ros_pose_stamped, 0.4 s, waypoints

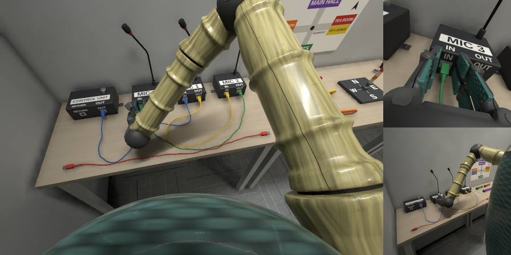R 695 222 56, 93 18 -31, 19 -98 0, 30. Base. Camera 125 -1 635, 61 -1 -79, -1 -100 0
pose: {position: {x: 0.6951, y: 0.2221, z: 0.0562}, orientation: {x: -0.805, y: -0.075, z: -0.585, w: 0.057}}
gripper: {position: 0.0300}
base: {forward: 0.0000, left: 0.0000, turn_left: 0.000}

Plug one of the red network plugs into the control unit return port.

pose: {position: {x: 0.6804, y: 0.2212, z: 0.0727}, orientation: {x: -0.813, y: -0.080, z: -0.574, w: 0.057}}
gripper: {position: 0.0500}
base: {forward: 0.0002, left: 0.0000, turn_left: 0.000}
